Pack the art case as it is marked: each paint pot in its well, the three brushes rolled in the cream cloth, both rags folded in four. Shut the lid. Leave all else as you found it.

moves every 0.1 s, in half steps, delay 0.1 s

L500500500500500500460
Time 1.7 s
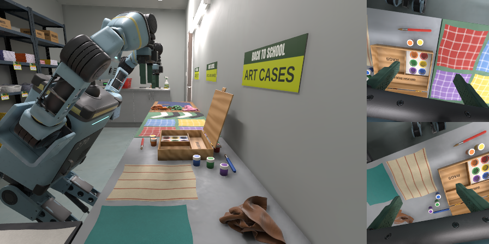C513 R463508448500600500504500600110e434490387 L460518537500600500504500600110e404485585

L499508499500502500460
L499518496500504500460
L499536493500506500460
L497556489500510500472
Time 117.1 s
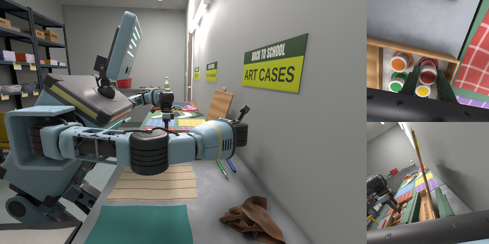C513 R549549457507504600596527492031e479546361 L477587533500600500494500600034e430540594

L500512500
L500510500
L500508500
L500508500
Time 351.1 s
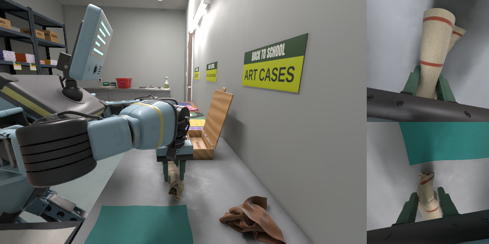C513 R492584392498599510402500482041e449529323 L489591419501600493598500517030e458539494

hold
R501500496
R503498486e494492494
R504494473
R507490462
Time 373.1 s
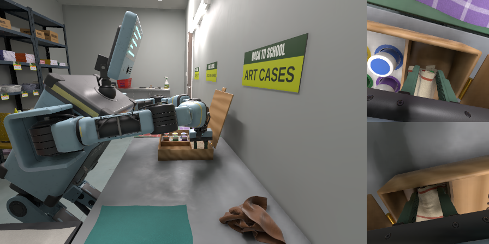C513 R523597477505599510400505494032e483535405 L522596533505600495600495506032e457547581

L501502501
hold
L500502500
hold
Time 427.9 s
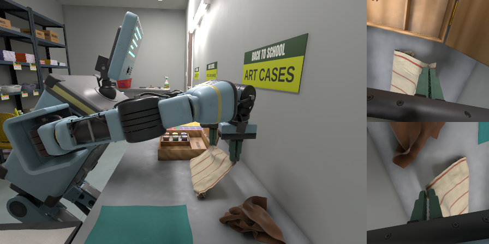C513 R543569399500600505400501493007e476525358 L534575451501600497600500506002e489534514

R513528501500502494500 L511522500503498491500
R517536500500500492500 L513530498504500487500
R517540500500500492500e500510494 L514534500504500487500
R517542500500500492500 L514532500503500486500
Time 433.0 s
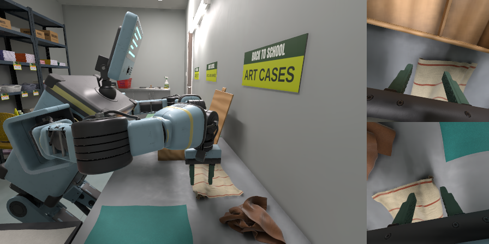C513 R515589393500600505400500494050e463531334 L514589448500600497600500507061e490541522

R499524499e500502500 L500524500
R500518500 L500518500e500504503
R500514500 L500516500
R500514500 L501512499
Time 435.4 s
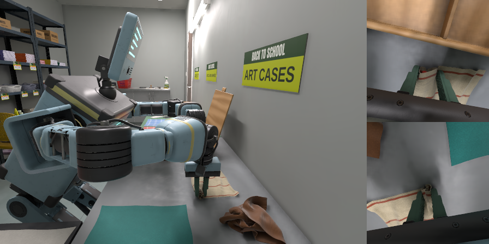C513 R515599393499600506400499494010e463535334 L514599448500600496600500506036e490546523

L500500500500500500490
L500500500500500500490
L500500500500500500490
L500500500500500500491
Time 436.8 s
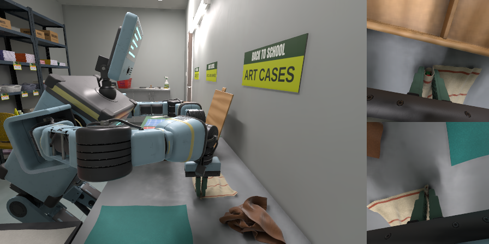C513 R515599393499600506400500494007e463535334 L514599448500600496600500506016e490546523

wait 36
R500498500 L500498500
R500494500 L500494500
R500486500 L501486499
R500480500499500499495 L501480499
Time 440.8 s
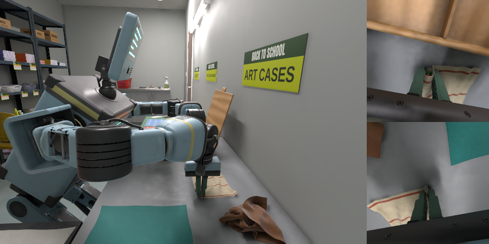C513 R515598393499600506400499493006e463534334 L514598448500600496600500506016e490546523

R499478499 L500478500
R497478500 L497476500
R492474500 L490472499500498500500
R484468499 L482468499
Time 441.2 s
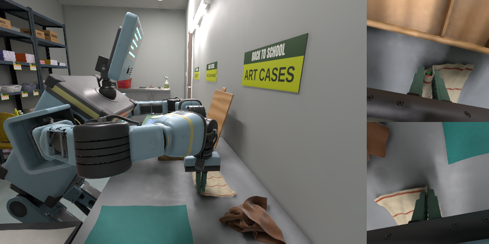C513 R515593393500600505400500493004e463533334 L514594448500600496600500506016e490543522

R476466499 L476466499
R469464498 L470464499e497472503
R467462499 L467462499e497472503
R467462499 L467462499
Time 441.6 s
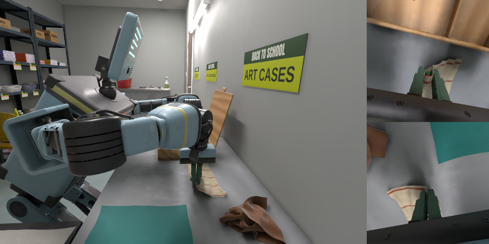C513 R510586393500600505400500493004e459530331 L509586447500600497600500507016e490539523

R465464499 L466464498
R465464499 L466464498
R462464499e477480486 L463464498
R458466498 L460466498
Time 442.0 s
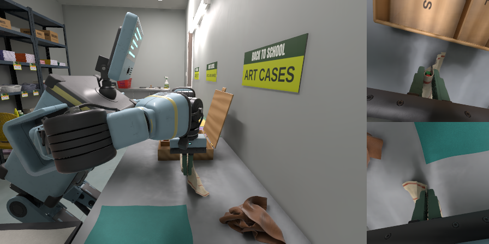C513 R502578392500600505400500494004e455527328 L502578447500600496600500507016e489535524

R456466496 L456466496
R458466498 L456466496
R458466498 L458468498501500501500
R460470498 L460470498
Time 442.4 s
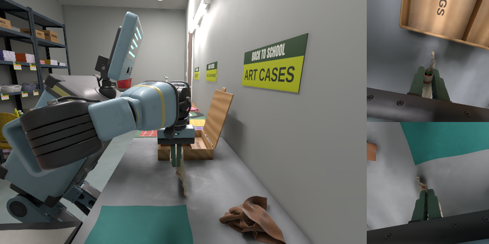C513 R493570392500600505400500494004e450524325 L492570446500600496600500507016e488530523

R470478499501500501500 L472478497
R480486500 L482486499
R492494500 L492492500
hold
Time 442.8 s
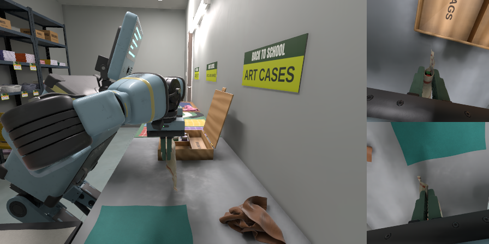C513 R486565391500600505400500493004e447522323 L486565445500600497600500507016e488527522

hold
hold
hold
hold
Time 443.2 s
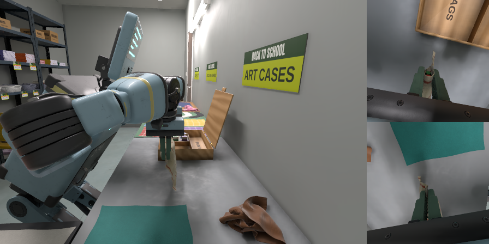C513 R486565391500600505400500493004e447522323 L485565446500600497600501507016e488527522

hold
hold
hold
hold
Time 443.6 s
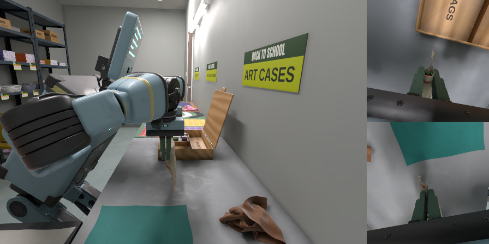C513 R486565391500600505400500493004e447522323 L485565446500600497600501507016e488527522

hold
hold
R503504500500500497500 L503504500
R507508501 L506510500500500497500
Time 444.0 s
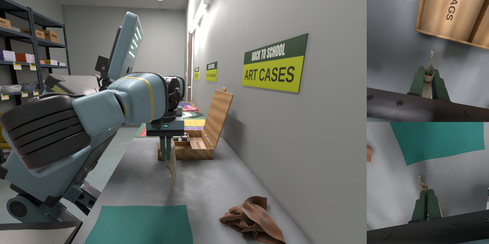C513 R486565391500600505400500493004e447522323 L485565446500600497600501507016e488527522

R513514501500500497500 L508516500503500494500
R517520503500500494500e501502501 L513522501504500493500e503498497
R521526501501500493500e501506499 L518526501504500493500
R524528501503500491500e503508500 L521526501503500491500
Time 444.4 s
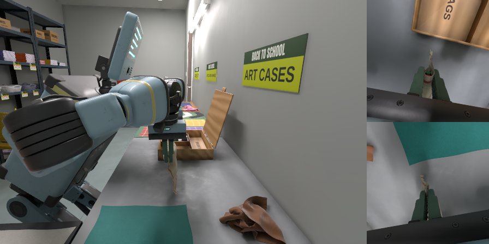C513 R488568391503600505400503493004e447523323 L487569446503600499600497507016e488527522

R530530501501500490500e506512500 L527530501501500490500
R534530502500500489500e510516501 L533532501501500490500
R537532502500500489500e511516503 L535532501500502489500
R537532502501500487500e509512503 L537532502500502489500
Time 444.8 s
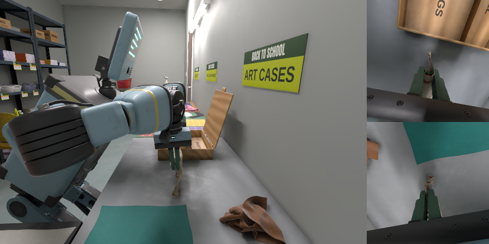C513 R495575392509599506401510493004e449526323 L493575446510599501599490507016e488529522

R537532502501500487500e507512501 L537532502500500489500
R537530502500500489500e510510504 L537530502500500489500
R540528502500500489500 L540528502500500489500
R541526501501500487500 L540526502501500490500
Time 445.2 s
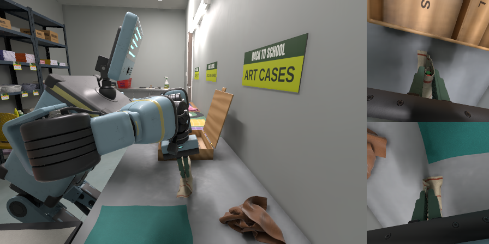C513 R503582392518598506402518493004e451528324 L501582447519598501598481506016e489533523

R541526501501500487500 L540526502501500490500
R540526502500500489500 L540526502500500489500
R540526502500500489500 L540526502500500489500
R540522502501500487500 L540524502500500489500
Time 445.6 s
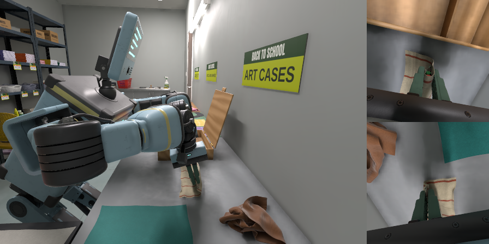C513 R512588393526596507404527493004e454531326 L510588447527596502596473507016e489536523

R535520501501500487500 L535518501501500487500
R533516501501500487500 L533516501501500487500
R531514502501500490500 L530514501500500489500e500498497
R527512504501500490500 L527512501500500492500e500500500
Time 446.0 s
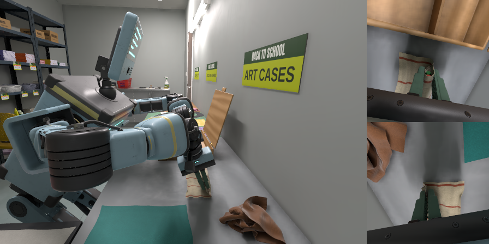C513 R520592393535593508407535494004e456535327 L519593448535594502593465507016e489538523

R520510503500500492500 L520508503501502493500
R513506501500500494500 L511506500500502494500
R506500500 L506502500500500497500
hold
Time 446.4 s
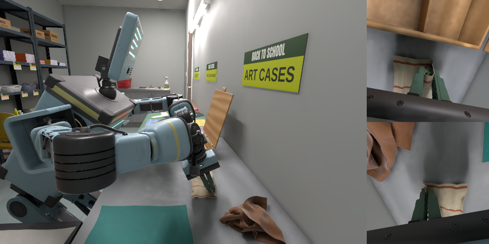C513 R525595394540591508409540494004e457536328 L523595448541591502591459506016e490538523

hold
hold
hold
R503502500 L501502499
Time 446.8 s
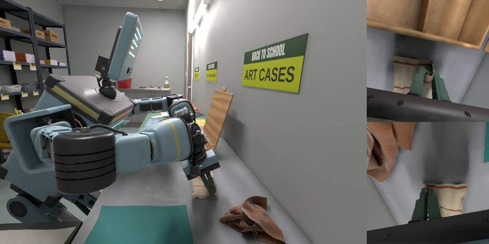C513 R525595394540591508409541494004e457536328 L523595448541591503591459506016e490538523

R506502500e501494504 L503502500
R506504500 L507504501
R508504500 L509504503
R508508500 L507506501
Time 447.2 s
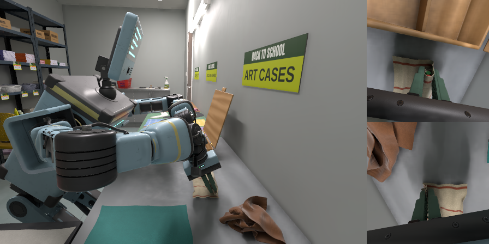C513 R526595394540591508409541494004e458535328 L524595448541591503591459506016e490539522

R508508500 L508504500
R508506500 L507504501
R506502500500500500514 L506502500500500500510
L503502500
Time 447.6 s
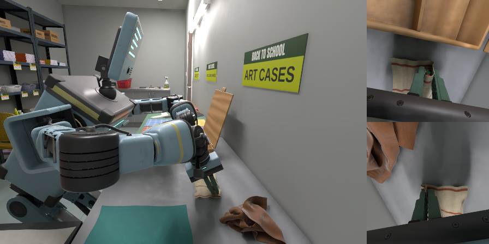C513 R528597394540591508409541494004e459536329 L526597448541591503591459506016e490539522

hold
hold
hold
R500502500
hold
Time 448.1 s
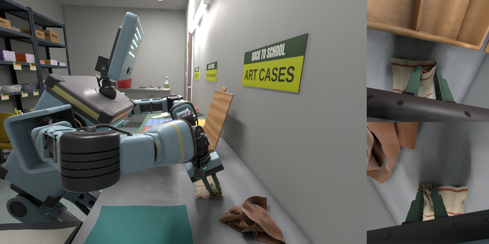C513 R528596394540591508409541494018e459536329 L526597448541591503591459506026e490540522

hold
hold
R497496500 L499496501
R496490499 L497490500
R493484499 L493484499
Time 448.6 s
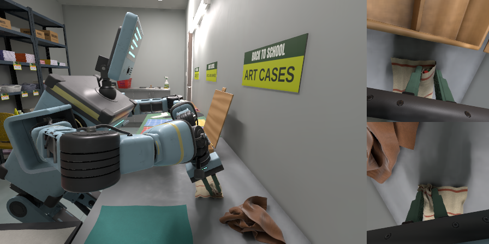C513 R528597394540591508409541494018e459536329 L526597448541591503591459506026e490539522

R492480500 L490482499
R490478499 L492480500
R491478497 L492478500
R490480499 L489478500500500503500
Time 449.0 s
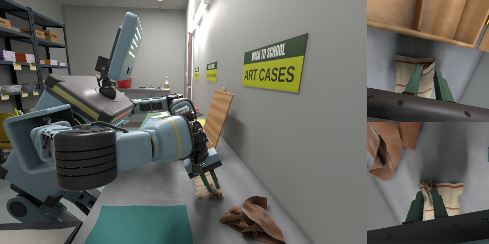C513 R526592394540591508409541494018e457535328 L524593448541591503591459506026e489538523

R487480499500500503511 L487480499500500506503
R484482502500500511500 L484484499499500513500
R482484502499500521500 L480486500496500518500
R479486504499500524500 L479486502496500524500e499492504
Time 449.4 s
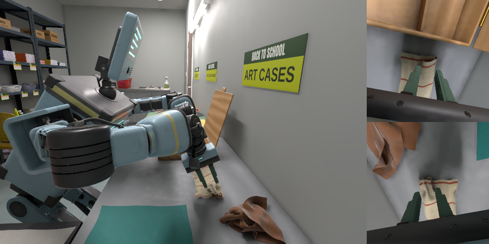C513 R523588393537593508407537494029e456533327 L521588448536593502593464506029e489536523

R477486506497500525500e513478518 L479486502496500527500
R476486505499500527500 L476484499496500527500
R477486503497500525500 L477488500496500524500
R483490503497500520500 L483490500497502520500
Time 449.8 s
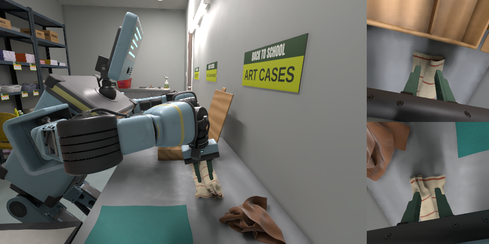C513 R518585394518598507402518494029e459529331 L517585448518598499598482507029e489535524

R489492503500500514500 L489494500497502514500
L494496500499500507500
hold
hold
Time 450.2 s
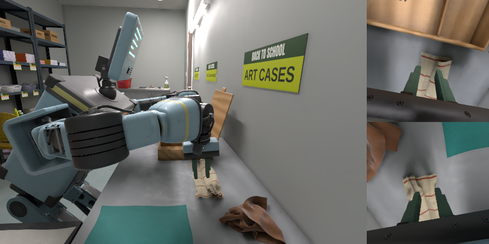C513 R515583395507600506400507493029e461528333 L514583448507600497600493507029e489536524

R500500500
R500500500500500500527 L500500500500500500526
R504502499499500501500 L503502500
R510504498499500504500 L508506500500500503500
R518508498500500506500 L516508501500500506500
